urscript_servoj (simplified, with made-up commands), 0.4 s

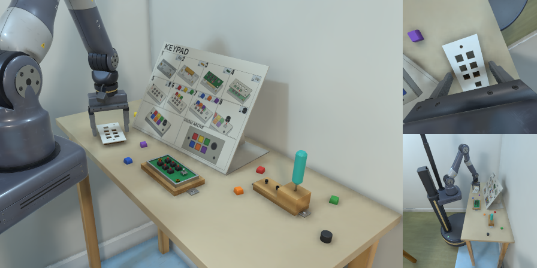R joints -8 45 110 -1 25 140, 415 50 823, -1 -1 -100, -75 66 0, 88. Torso joints 533. Camera -389 -670 1308, 81 40 -43, 45 -89 1
servoj([-0.1440, 0.7905, 1.9114, -0.0115, 0.4412, 2.4518])
rq_move(52)
set_torso([0.533])

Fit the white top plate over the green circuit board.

servoj([-0.1441, 0.7905, 1.9104, -0.0118, 0.4430, 2.4522])
rq_move(71)
